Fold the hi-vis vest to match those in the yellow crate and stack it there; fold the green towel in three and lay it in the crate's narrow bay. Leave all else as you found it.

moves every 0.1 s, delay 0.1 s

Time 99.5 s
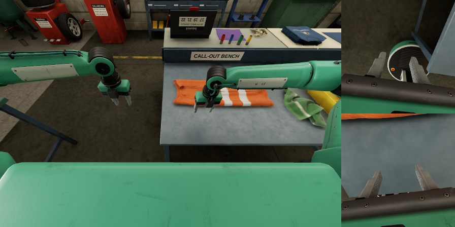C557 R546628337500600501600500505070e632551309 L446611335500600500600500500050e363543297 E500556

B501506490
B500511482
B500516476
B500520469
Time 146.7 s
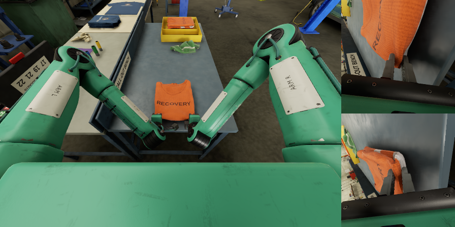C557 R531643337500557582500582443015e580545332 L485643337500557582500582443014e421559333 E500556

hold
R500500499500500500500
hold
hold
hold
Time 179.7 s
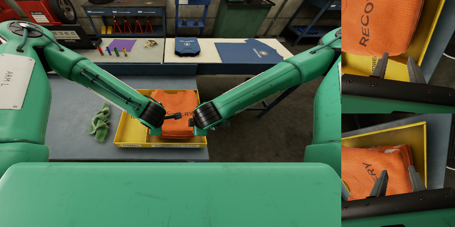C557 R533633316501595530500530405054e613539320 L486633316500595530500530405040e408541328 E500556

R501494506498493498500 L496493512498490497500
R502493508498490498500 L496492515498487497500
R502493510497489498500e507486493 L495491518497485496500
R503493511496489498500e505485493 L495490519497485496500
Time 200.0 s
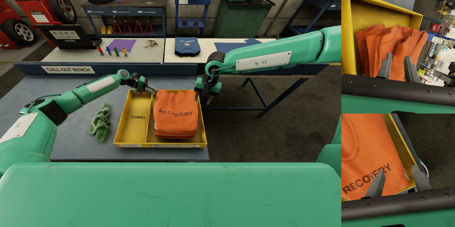C557 R545621347500600500594500465056e622528311 L477640385584555500555416500026e382593308 E500556

L488493498500500503500
L489492498500500504500
L490491498500500505500
L490491497500500507500
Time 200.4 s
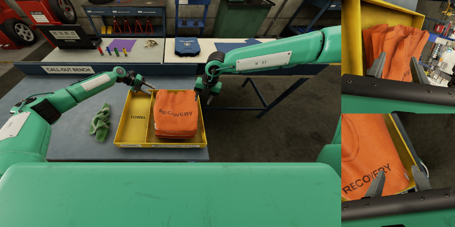C557 R545621347500600500594500465056e622528311 L472637384581559500559419500051e379589307 E500556

L489491496500500507500
L490490494500500507500
L491491493500500508500
L491490493500500508500
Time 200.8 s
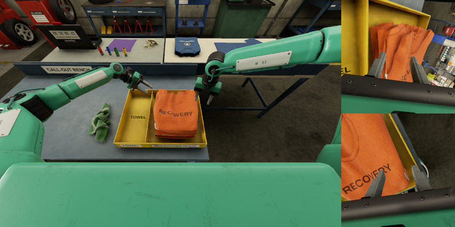C557 R545621347500600500594500465056e622528311 L468634383575567500567425500051e376584306 E500556

L491490493500501507500
L491490492500501507500
L491490491500500507500
L492491490500500507500e495483500
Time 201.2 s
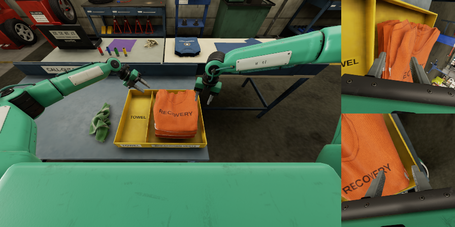C557 R545621347500600500594500465056e622528311 L464630380567574500574433499051e373578306 E500556

L493490490500500507500e496485500
L494491491500500507500e497490499
L495493492500500505500e498494499
L497494494500500503500e499495500
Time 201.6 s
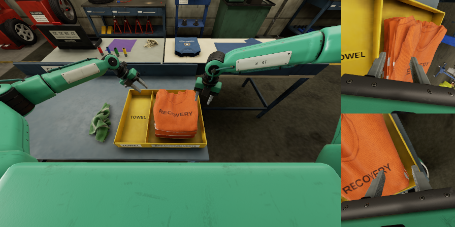C557 R545621347500600500594500465056e622528311 L461627376559580500580441500051e370572305 E500556

Le501497502
hold
hold
hold
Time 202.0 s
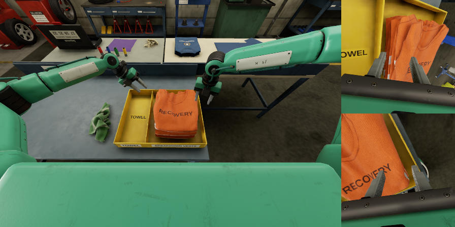C557 R545620347500600500594500465056e622528311 L460625375558582500582442500051e369570304 E500556

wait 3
L501499498
hold
L501499499
hold
hold
R504501502501499502494
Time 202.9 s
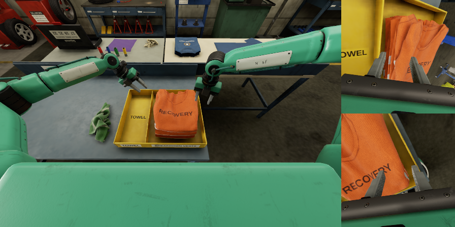C557 R545620347500600500594500465056e622528311 L460625375558581500581442500051e369570304 E500556

R507503505501498505500
R511504508501497507500
R514505511501496509500
R514507513501495512500
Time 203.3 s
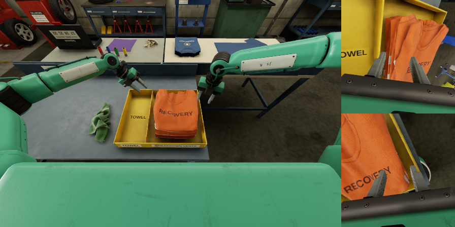C557 R548622350492600501595508468050e626531308 L461625375558581500581442500051e369570304 E500556

R515508514501495513500
R514508514501495513500
R513508514501496513500
R510508513501496513500
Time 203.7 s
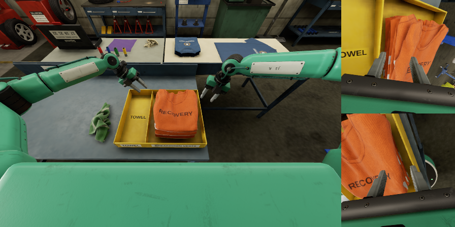C557 R554626356474597500594525476050e636539302 L460625375558581500581442500051e369570304 E500556

R509508512502496513500
R507508512502497514500e509518492
R507508511502498514500e506520495
R506508511501498514500
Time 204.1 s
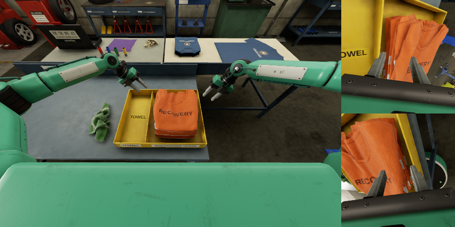C557 R558629362455589500588544481050e641547298 L460625375558581500581442500051e369569304 E500556

R506508510501498514500
R505509509502499514500
R504508510502499513500
R503508508502499513500
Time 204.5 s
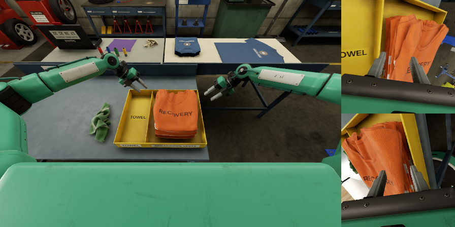C557 R560634367438578501577561484050e644558295 L460626375558582500582442500051e369570304 E500556

R501506507501498511500
R501505505501499509500
R500503503501499507500
hold
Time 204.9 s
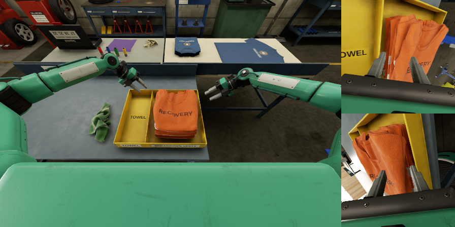C557 R561636370427568500568572486050e644566294 L460626375558582500582442500051e369570304 E500556

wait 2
R499499499
hold
R498499499
hold
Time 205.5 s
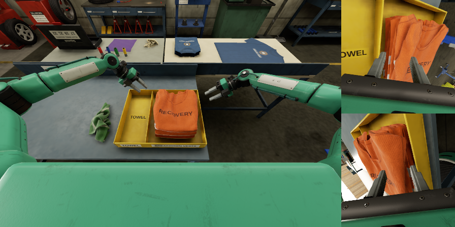C557 R561637370426567500566574487050e644567293 L460625375558581500581442500051e369570304 E500556

hold
hold
R498498501500500498508
R496497502500500495500
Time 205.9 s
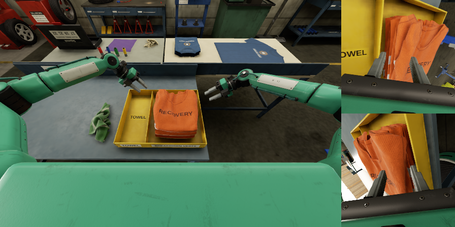C557 R560637370426567500567573487050e644567294 L460625375558582500582442500051e369570304 E500556

R492496504501499493500
R490496505501498491500e489486515
R488496506501498489500
R488497507501499487500
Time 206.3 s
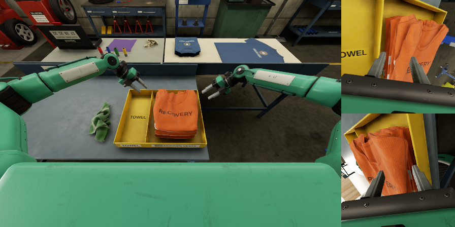C557 R557636373434575500574566489058e641564298 L460625375558582500582442500051e369570304 E500556

R487498508501498487500
R487497508501498487500
R487498508502498487500
R487499508502499487500
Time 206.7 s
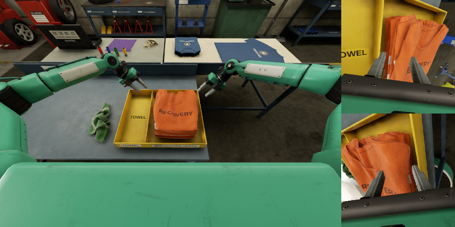C557 R552635376449586499586551491058e634557306 L460625375558582500582442500051e369570304 E500556

R487499507501499487500
R486499508501498487500
R486502509501498488500e468486522
R485505510501499489500e466489522
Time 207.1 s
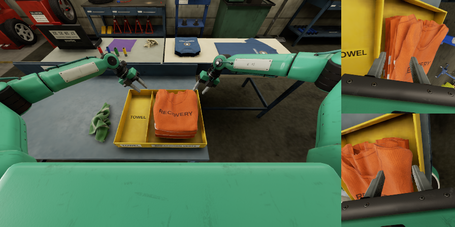C557 R546635380466594500594534494058e624550314 L460625375558582500582442500051e369570304 E500556

R486508509500499489500e467496520
R488512505500499490500e471502517
R493515502500499493500e478504512
R497516500
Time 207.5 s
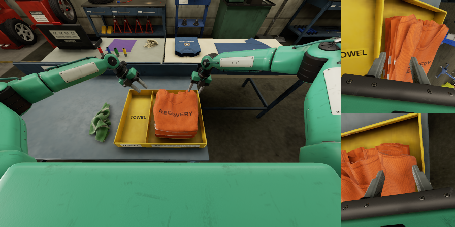C557 R541640384480598500598520496058e612547322 L461626375558581500581442500051e369570304 E500556

R499515499501500499500
R499515498
R499512499
R500510499
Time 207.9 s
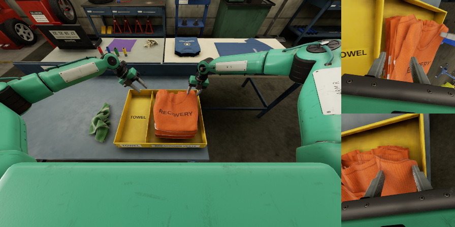C557 R540646384482598500598518496058e608550324 L461626375558581500581442500051e369570304 E500556

hold
R501501499
R501499499500500500500
hold
R500499499500500500490
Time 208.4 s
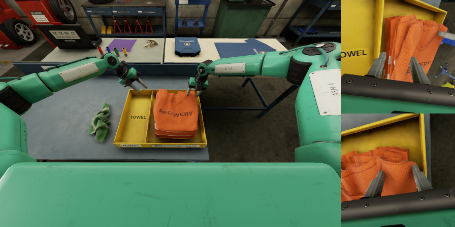C557 R540649384482598500598518496058e608552324 L461626375558581500581442500051e369570304 E500556

R500499499500500500490
hold
hold
R501499498500500500493
hold
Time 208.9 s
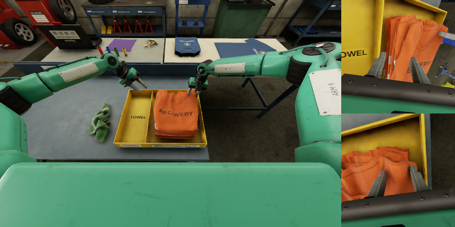C557 R540648384482598500598518496048e608552324 L461626375558581500581442500051e369570304 E500556

hold
hold
R500499499500500500490
R500499499500500500490
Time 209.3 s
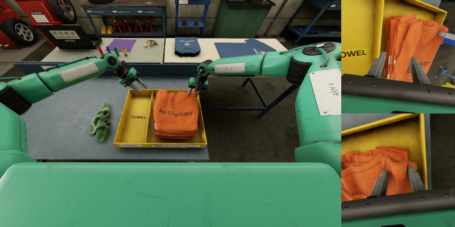C557 R540648384482598500598518496041e608552324 L461626375558581500581442500051e369570304 E500556

hold
R501499499500500500503
R501499499500500500494
hold
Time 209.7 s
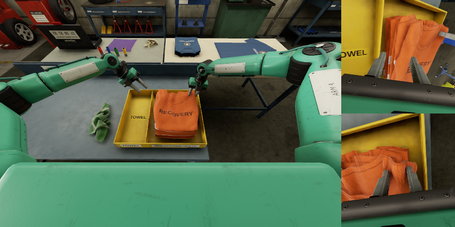C557 R540648384482598500598518496034e608552324 L461626375558581500581442500051e369570304 E500556

hold
hold
R500499499501500500492
hold
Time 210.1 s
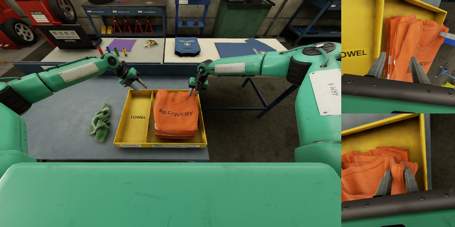C557 R540648384482598499598518496026e608552324 L461626375558581500581442500051e369570304 E500556

hold
hold
R501500499500500500492
hold
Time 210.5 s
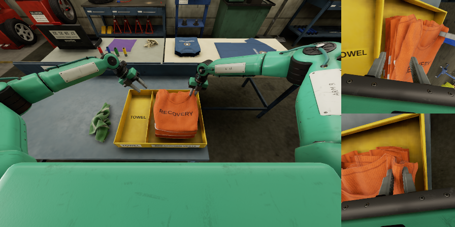C557 R540648384482598500598518496018e608551324 L461626375558581500581442500051e369570304 E500556

hold
hold
R500499499500500500494
R500499499500500500494
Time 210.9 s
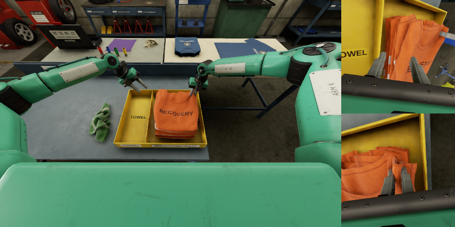C557 R540648384482598500598518496010e608552324 L461626375558581500581442500051e369570304 E500556

R500499499500500500495
R501499499500500500495
R501499499500500500495
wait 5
R501500499
R502500499
hold
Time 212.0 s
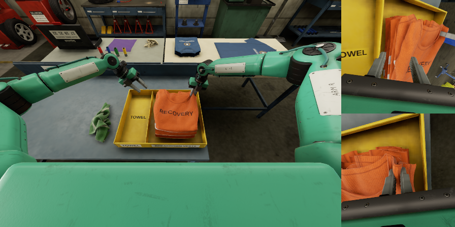C557 R540648384482598500598518496010e608552324 L461626375558581500581442500051e369570304 E500556

hold
hold
R500496499500500501500
R499492499500500502500
R499487499500500504500
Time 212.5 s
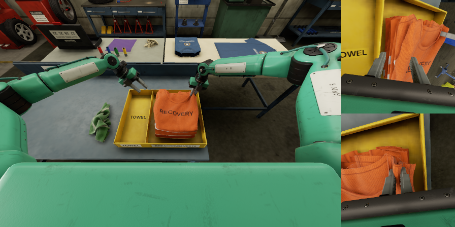C557 R540648384481598500598519496010e608552324 L461626375558581500581442500051e369570304 E500556

R498484498500500506500
R497482498500500508500
R497482499500500509500
R496484499501500509500
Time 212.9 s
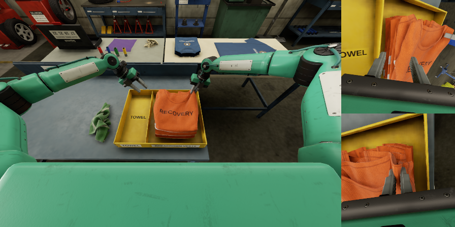C557 R539641384473596500596527496010e612551322 L461626375558581500581442500051e369570304 E500556

R496486499501501509500
R495488498500500509500
R496490498500500509500
R495492499500500510500
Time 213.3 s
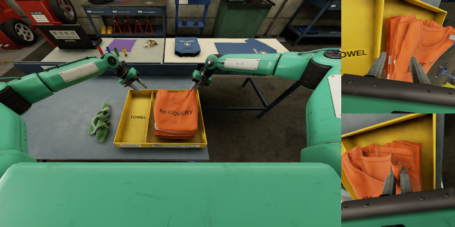C557 R537636384461592500592539496010e617552319 L460626375558581500581442500051e369570304 E500556

R495493499500500512500e509513495
R494494499500500512500e508512494
R494494498500500512500
R493495498500500512500
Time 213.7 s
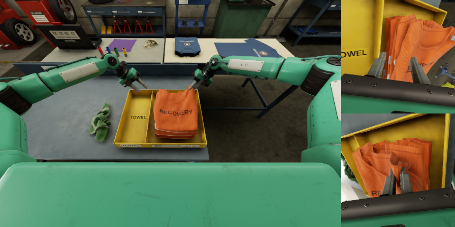C557 R535634383447585500585553496010e621557316 L460626375558581500581442500051e369570304 E500556

R493496499500500512500
R492496499500501512500
R492496499500501512500
R492497498500500512500
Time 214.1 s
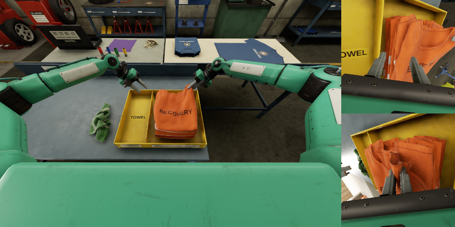C557 R532633383434575500575566496009e624563314 L460626375558581500581442500051e369570304 E500556

R493498498501500510500
R494499498501500508500
R495498499500500506500
R498499499500500504500
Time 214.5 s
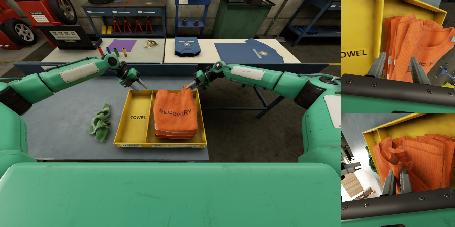C557 R529633383425566501566575496009e625570312 L460626375558581500581442500051e369570304 E500556

hold
hold
hold
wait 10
R499500499500500501500
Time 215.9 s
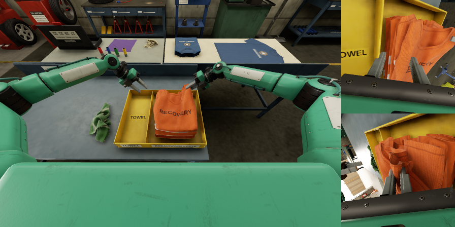C557 R528633383424565501565576496009e625572312 L460626375558581500581442500051e369570304 E500556

R498503499500500502500
R498506499
R498507499500500503500
R498508499500500503500
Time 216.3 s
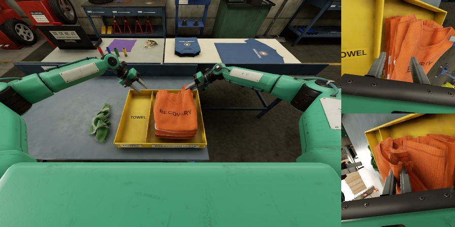C557 R528635383423563501563577496009e625573312 L460626375558581500581442500051e369570304 E500556

R499509499500500504500
R499508499500500504500
R500508499500500504500
R502508499500500503500e497515499
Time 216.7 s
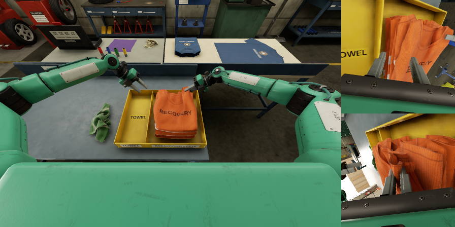C557 R527639383420560500559580496009e624578311 L460626375558581500581442500051e369570304 E500556

R504508499500500502500e498516497
R506507500500500502500e498516496
R508506500500500502500e498515496
R509506499500500502500e500515494
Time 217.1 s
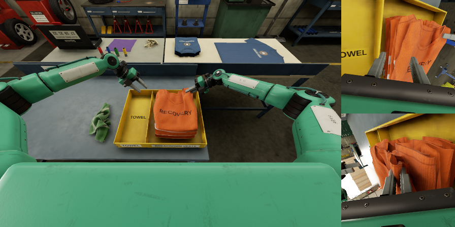C557 R529642384418557500557582496009e624583310 L460626375558581500581442500051e369570304 E500556

R509505499e500513495
R509504499500500502500
R510502499
R510501499
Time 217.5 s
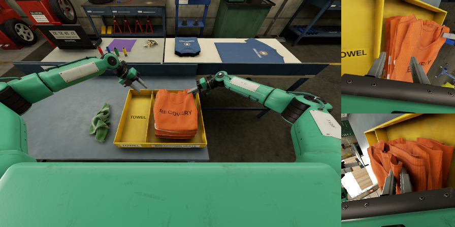C557 R533644384417556500556583496009e625587307 L460626375558581500581442500051e369570304 E500556

R508501500e499509496
R507500500500500501500e498511496
R505500499e498509497
R503499499
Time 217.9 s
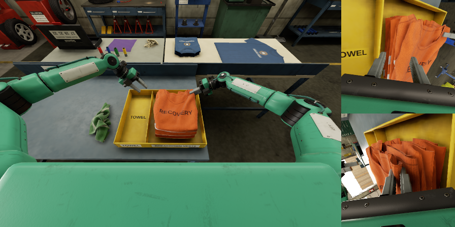C557 R536645384417555500555583496009e626590305 L460626375558581500581442500051e369570304 E500556

hold
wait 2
R498497499501500501515
R497495499501501502516
R500494499
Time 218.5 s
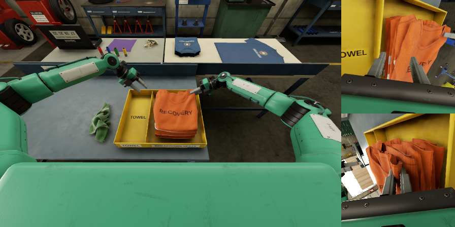C557 R537645384416555500555583496015e626591305 L460626375558581500581442500051e369570304 E500556

R505494499
R510493499
R513493498
R515493498500500499500
